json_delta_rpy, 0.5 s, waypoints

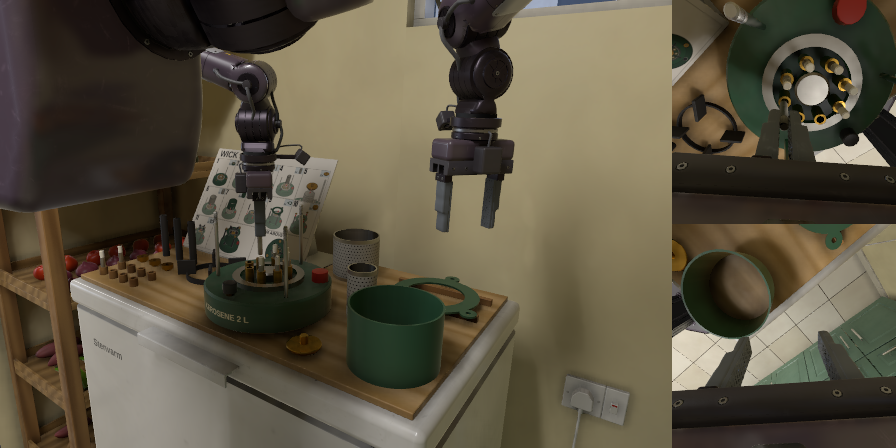R 456 -325 243, 0 0 -100, 74 -68 0, 69. L 498 83 163, 0 0 -100, -79 -61 0, 8. Base. Camera -220 -451 407, 86 44 -25, 46 -89 2

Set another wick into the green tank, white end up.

{"right": {"position": {"x": 0.0, "y": 0.2, "z": 0.1}}, "left": {"position": {"x": -1.5, "y": -0.7, "z": -9.6}, "rotation": {"roll": 0.0, "pitch": 0.6, "yaw": 0.0}, "grip": 0.05}, "base": {"forward": -0.1, "left": 0.1, "turn_left": 0.0}}
